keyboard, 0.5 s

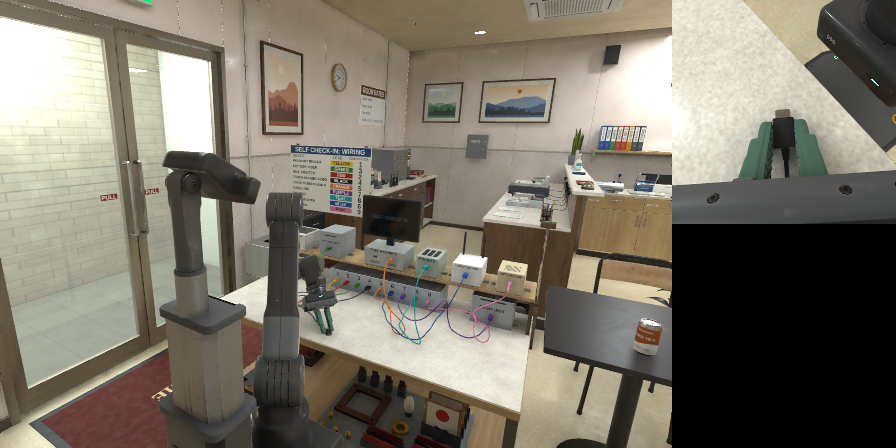R -18 640 1120, 29 76 -58, -89 0 -45, 19. Base. Camera 656, 0 24 97, 100 -2 0

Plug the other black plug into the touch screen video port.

> d5 r57 w2 q5 x19
